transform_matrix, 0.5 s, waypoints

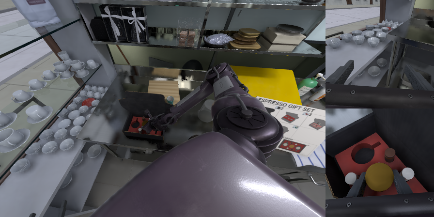R 474 -220 896, 63 11 -77, 17 -99 0, 54. L 407 373 909, 90 -33 -29, -35 -94 -4, 110. Base. Head -42 52. Camera 109 -50 1577, 46 -41 -79, -67 -74 0
right matrix: 0.755 0.170 0.633 0.474 0.131 -0.986 0.108 -0.220 0.642 0.001 -0.767 0.896; gripper: 0.054
left matrix: 0.257 -0.352 0.900 0.407 -0.136 -0.935 -0.327 0.373 0.957 -0.038 -0.288 0.909; gripper: 0.110
base: 0.000 0.000 0.000
head: -0.733 0.908

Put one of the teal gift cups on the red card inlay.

right matrix: 0.754 0.174 0.633 0.474 0.132 -0.985 0.113 -0.219 0.643 -0.002 -0.766 0.896; gripper: 0.069
left matrix: 0.256 -0.352 0.900 0.406 -0.137 -0.935 -0.327 0.373 0.957 -0.039 -0.288 0.909
head: -0.731 0.908
